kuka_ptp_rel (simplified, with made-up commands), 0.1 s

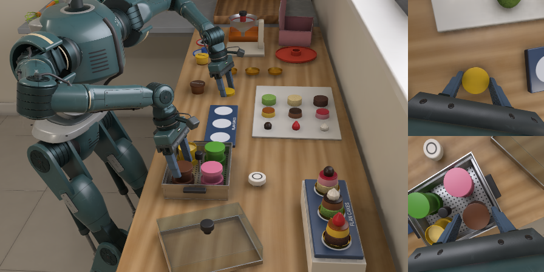R joints 106 50 -114 113 -98 67 59, 471 -209 76, 24 2 -97, 8 -100 0, 69. L joints 107 93 -125 127 -110 64 35, 350 383 14, 24 -1 -97, -5 -100 0, 57. Torso joints 379. Base. Camera 1038 -1207 838, -38 77 -51, 90 43 -4

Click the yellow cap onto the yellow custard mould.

R: PTP_REL {A1 0.32, A2 0.16, A3 0.20, A4 0.14, A5 0.32, A6 0.33, A7 -0.13}
L: PTP_REL {A1 0.46, A2 0.40, A3 0.88, A4 0.49, A5 0.70, A6 1.20, A7 -0.26}
L: GRIP(47.2)
